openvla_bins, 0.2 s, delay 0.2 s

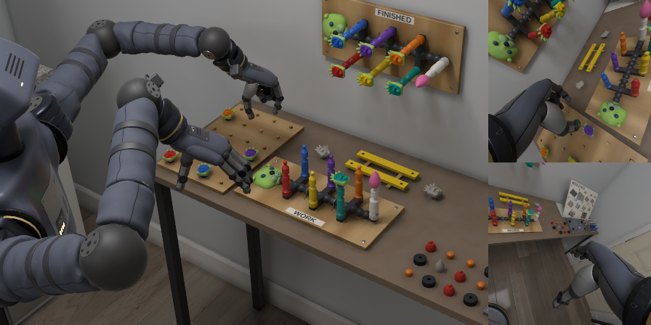R -57 36 1466, 7 81 58, 100 -9 1, 96, tips 15 -12 123, 21 106 124, 4 106 125, -13 107 122, -28 104 102. L 46 -122 1947, 4 82 57, -95 21 -22, 28, tips 15 -17 125, 15 -76 125, 6 -44 74, -10 -41 66, -21 -39 59. Base. Camera 1205, -7 -81 -58

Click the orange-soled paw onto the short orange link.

128 128 128 128 128 128 255 128 128 128 128 128 128 128 128 128 128 128 128 128 128 128 112 109 155 128 146 138 74 128 128 128 128 128 128 128 128 128 128 128 128 128 128 128 128 128 128
